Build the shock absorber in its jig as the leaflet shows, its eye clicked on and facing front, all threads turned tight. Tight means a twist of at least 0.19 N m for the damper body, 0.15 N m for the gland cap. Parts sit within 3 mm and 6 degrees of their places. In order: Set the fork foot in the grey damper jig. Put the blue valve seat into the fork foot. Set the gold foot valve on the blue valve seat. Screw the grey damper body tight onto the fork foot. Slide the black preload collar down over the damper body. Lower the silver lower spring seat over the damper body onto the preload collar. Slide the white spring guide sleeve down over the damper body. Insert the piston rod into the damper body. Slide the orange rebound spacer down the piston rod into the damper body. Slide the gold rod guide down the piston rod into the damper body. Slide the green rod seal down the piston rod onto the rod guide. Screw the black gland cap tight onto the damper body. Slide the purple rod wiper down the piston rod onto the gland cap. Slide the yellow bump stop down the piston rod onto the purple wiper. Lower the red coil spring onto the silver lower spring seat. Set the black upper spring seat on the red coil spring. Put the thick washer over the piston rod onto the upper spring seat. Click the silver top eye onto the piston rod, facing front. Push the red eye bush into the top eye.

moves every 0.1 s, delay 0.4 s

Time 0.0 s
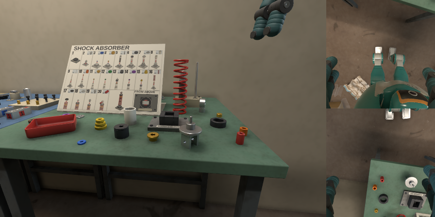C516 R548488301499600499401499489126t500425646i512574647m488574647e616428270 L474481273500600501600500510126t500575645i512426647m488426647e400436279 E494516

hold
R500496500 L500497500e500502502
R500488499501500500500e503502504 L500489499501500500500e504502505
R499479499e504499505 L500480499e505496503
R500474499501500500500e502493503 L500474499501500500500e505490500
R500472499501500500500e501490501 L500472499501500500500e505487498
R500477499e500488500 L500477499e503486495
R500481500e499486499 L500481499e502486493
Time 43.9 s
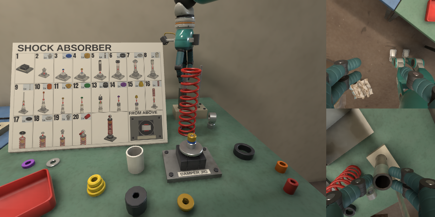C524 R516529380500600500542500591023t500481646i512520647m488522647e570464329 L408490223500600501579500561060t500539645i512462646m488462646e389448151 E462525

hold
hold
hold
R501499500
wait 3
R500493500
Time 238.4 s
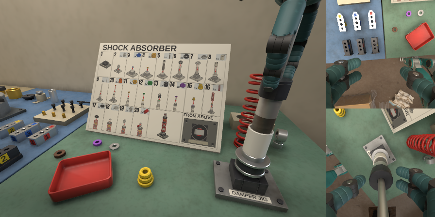C524 R541511305501600500559500581046t500468645i512531646m488531647e595456254 L411492318501600501593500463060t500539645i512462646m488462646e368438257 E522525

R501500500500455500500
R501500500500465500500
R501500499500481500500
R500500499500494500500
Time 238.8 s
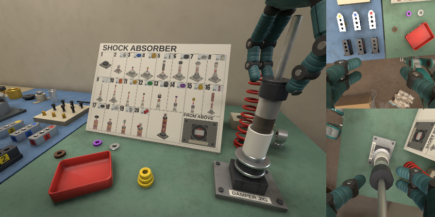C524 R541511304500600499483501598046t500468645i512531646m488531647e595457254 L411492318501600500593500463060t500539645i512462646m488462646e368438257 E522525

hold
hold
Rt500505500i500495500m500494499
hold
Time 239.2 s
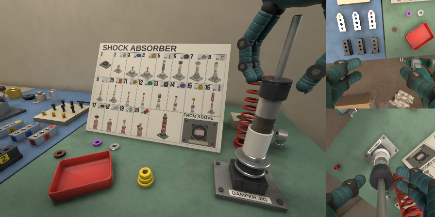C524 R541511304500600500443500583046t500468645i512531646m488531647e596458254 L411492318501600500593500463060t500539645i512462646m488462646e368438257 E522525

Rt500505500m500494500
Rt500505500i500495500m500495500
Rt500505500i500496500m500496500
Rt500505500i500496500m500499500
Rt500499500i500496500
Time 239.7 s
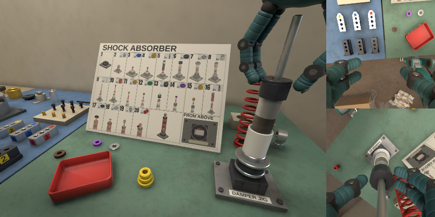C524 R541511304500600500444500583038t500472645i512528646m488527646e596459254 L411492318501600501593500463060t500539645i512462646m488462646e368438257 E522525

Rt500499500i500496500
Rt500506498i500497499m500495499
Rt500518494i500491497m500488497
Rt500521493i500488496m500485496
Ri500488496
R500500501500507500500i500487496m500485495
R500500501500519500500
R499500501500532500500
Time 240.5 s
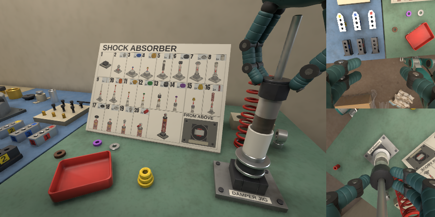C524 R541511304500600500444500583030t500476645i512522646m488524647e596458254 L411492318501600500593500463060t500539645i512462646m488462646e368438257 E522525

R499500501500543500500
R500500501501549500500
R500500501501551500500e500494499
R500500501501552500500
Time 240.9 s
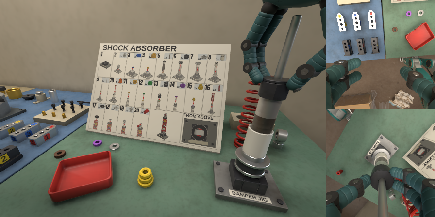C524 R541511304500600500461500592029t500477645i512522646m488524647e596458254 L411492318501600501593500463060t500539645i512462646m488462646e368438257 E522525

R500500501501552500500
R500500501501551501500t500519493i500487496m500484495
R501500501501551501500t500522491i500485495m500482494
R501500501500552500500t500520492i500486495e499493500
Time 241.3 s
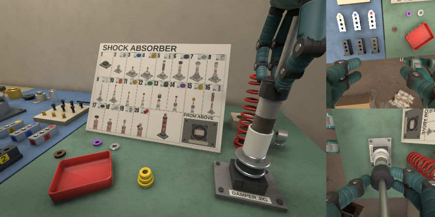C524 R541511304500600500532500595029t500477645i512522646m488524647e595457254 L411492318501600501593500463060t500539645i512462646m488462646e368438257 E522525

R501500501500552500500t500519493i500487496m500484495
R501500500501551500500
R501500500501551500500t500518493i500488496
R501500500501551500500
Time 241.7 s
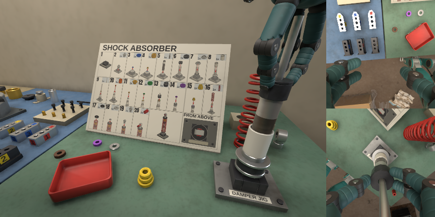C524 R541512305500600500589500545029t500477645i512521646m488524647e595456254 L411492318501600501593500463060t500539645i512462646m488462646e368438257 E522525

R501500500501552500500
R501500500501552500500e499493498
R501500500500551500500
R501500500500551500500t500518494
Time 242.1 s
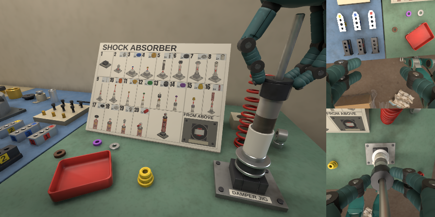C524 R541511305500600500595500470029t500477645i512522646m488524647e595453253 L411492318501600501593500463060t500539645i512462646m488462646e368437257 E522525

R501500499501552500500
R501500499501552500500
R501500499501551500500e500492498
R500500499501551500500
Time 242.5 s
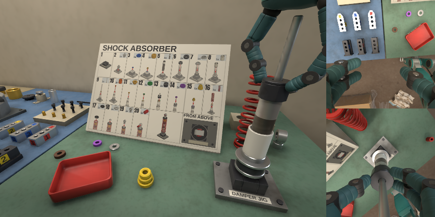C524 R541512305500600499547499412029t500477645i512522646m488524647e594451253 L411492318501600501593500463060t500539645i512462646m488462646e368438257 E522525

R500500499501551500500t500520492i500486495m500483494
R500500499501552500500t500518493i500488496m500485495
R500500499501552501500
R500500500501551501500e498490499
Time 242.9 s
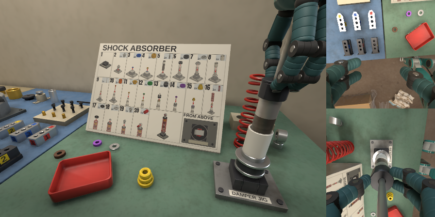C524 R542512305500600500472500404029t500477645i512521646m488524647e594448252 L411492318501600500593500463060t500539645i512462646m488462646e368438257 E522525

R500500500500551500500
R499500500500552500500
R499500500501552500500
R500500500501540500500
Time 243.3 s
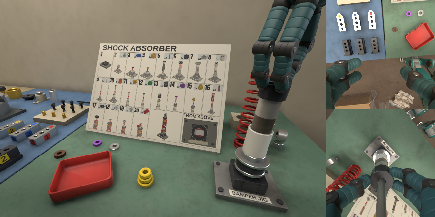C524 R542512304500600500413500451029t500477645i512521646m488524646e594446252 L411492318501600501593500463060t500539645i512462646m488462646e368438257 E522525

R500500500500519500500
hold
hold
hold
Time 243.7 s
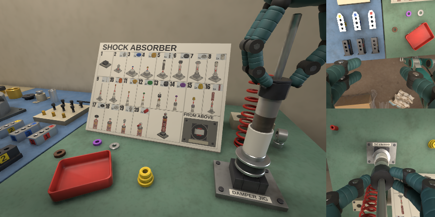C524 R541511304500600500403500524029t500477645i512521646m488524646e593442251 L411492318501600501593500463060t500539645i512462646m488462646e368437257 E522525

R501500500500503499500t500509497i500494498m500492498
R500500500500506499500t500499500i500499500m500499500
R500500500500507500500t500498500i500501500m500501500
Rt500498500i500503500m500503500
R501500500500490500500t500497500i500504500m500504500
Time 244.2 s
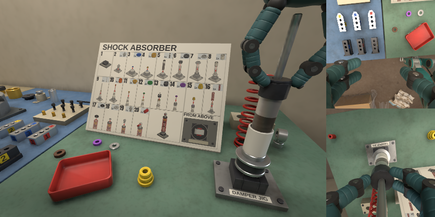C524 R541511304500600500405500532029t500477645i512521646m488524646e593441251 L411492318501600501593500463060t500539645i512462646m488462646e368437257 E522525

R501500500500475500500t500493500i500507500m500507500
R501500501500462500500t500494500i500508500m500504500
R501500501499452500500i500505500m500502500
R501500501499448500500
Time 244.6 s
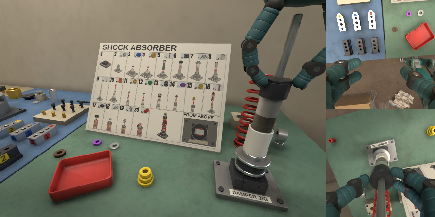C524 R541511304500600500408500540033t500474646i512523646m488526647e592441251 L411492318501600501593500463060t500539645i512462646m488462646e368437257 E522525

R500501501499448499500
R500500502500448499500
R500500502500448500500
R500500501499448500500
